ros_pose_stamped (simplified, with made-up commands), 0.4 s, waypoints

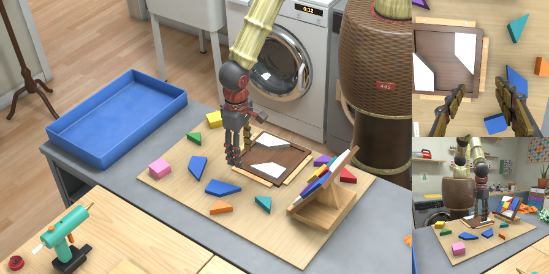R 603 -352 86, 0 0 -100, 98 -18 0, 63. Camera 1734 114 1194, -68 -35 -64, -37 92 -10
pose: {position: {x: 0.6034, y: -0.3524, z: 0.0862}, orientation: {x: -0.770, y: -0.639, z: 0.000, w: 0.003}}
gripper: {position: 0.0627}

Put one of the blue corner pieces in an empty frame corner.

pose: {position: {x: 0.6969, y: -0.3858, z: 0.0685}, orientation: {x: -0.741, y: -0.671, z: -0.002, w: -0.001}}
